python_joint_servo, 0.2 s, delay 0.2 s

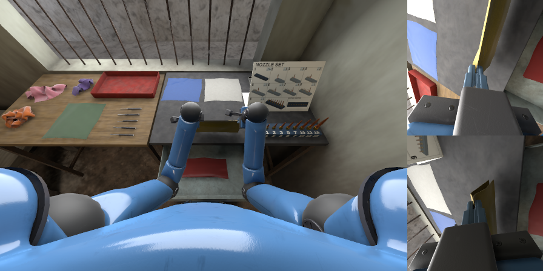R joints -4 13 126 -2 -109 93, 545 -194 979, 51 0 -86, -86 1 -51, 3. L joints -26 18 118 -13 -108 -72, 548 42 978, 51 -1 -86, -86 1 -51, 2. Torso joints 636. Base. Head 0 58. Camera 99 0 1547, 53 0 -85, 0 -100 0
right.servo_j([-0.063, 0.227, 2.206, -0.038, -1.900, 1.621])
right.gripper.move(0.003)
left.servo_j([-0.447, 0.315, 2.065, -0.219, -1.880, -1.261])
left.gripper.move(0.002)
torso.move(0.636)
base.move(0.000, 0.000, 0.000)
head.move(0.000, 1.013)

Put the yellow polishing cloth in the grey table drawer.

right.servo_j([-0.158, 0.137, 2.310, -0.089, -1.894, 1.684])
right.gripper.move(0.006)
left.servo_j([-0.429, 0.203, 2.217, -0.230, -1.896, -1.286])
left.gripper.move(0.000)
